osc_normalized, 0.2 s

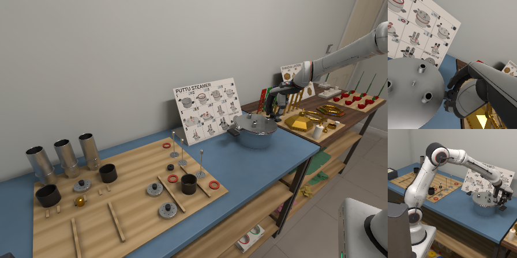R 515 -483 133, -1 0 -100, 74 -67 0, 36, tips 21 38 176, 34 95 178, 9 95 178, -14 57 94, -30 56 84. Base. Camera 383 532 571, 46 -73 -50, -84 -54 2

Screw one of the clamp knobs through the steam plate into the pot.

[-0.001, -0.002, -0.001, 0.000, 0.000, 0.222, 0.47, 0.000, 0.000, 0.000, 0.000, 0.000, 0.000, 0.000, 0.000, 0.000, 0.000, 0.000, 0.000, 0.000, 0.000, 0.000, 0.000, 0.000, 0.000]
